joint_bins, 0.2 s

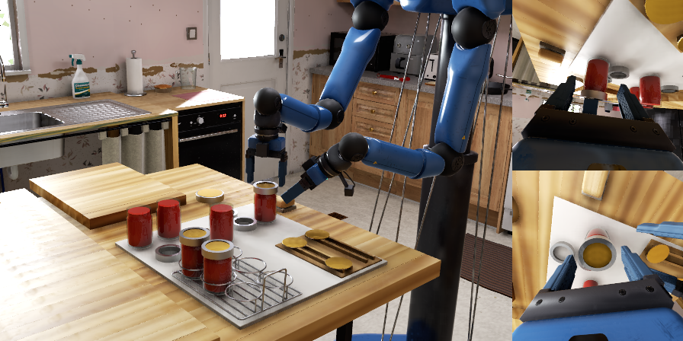R joints -22 33 79 0 -112 -20, 578 -15 132, 0 0 -100, -67 75 0, 83. L joints -4 2 107 36 -78 -49, 531 54 107, 41 -60 -68, 83 56 0, 77. Torso joints 835. Base. Camera 1396 1382 669, -47 -83 -30, -87 49 1

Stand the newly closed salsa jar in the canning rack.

128 128 128 128 128 44 224 128 128 128 128 128 128 208 128 128 128 128
